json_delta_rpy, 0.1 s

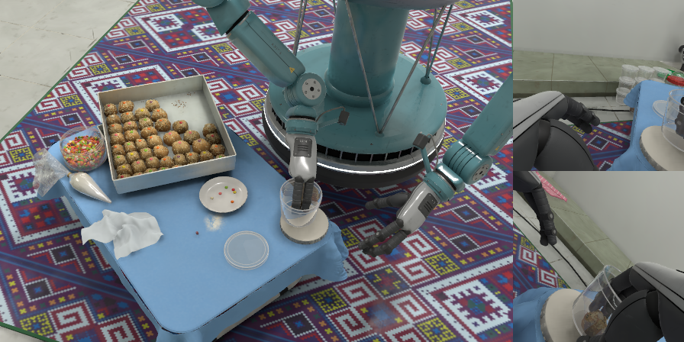R 405 -52 45, 21 4 -98, 97 15 21, 31, tips 15 24 124, 21 69 125, 4 70 125. L 420 87 38, 3 -75 -66, -100 -4 0, 92, tips 15 7 124, 21 -100 125, 4 -100 125. Camera 1102 39 851, -67 -18 -72, -28 96 2

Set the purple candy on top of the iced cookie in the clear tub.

{"right": {"position": {"x": -2.0, "y": 2.2, "z": -1.5}, "rotation": {"roll": 0.2, "pitch": -0.5, "yaw": 3.1}, "grip": 0.17}}
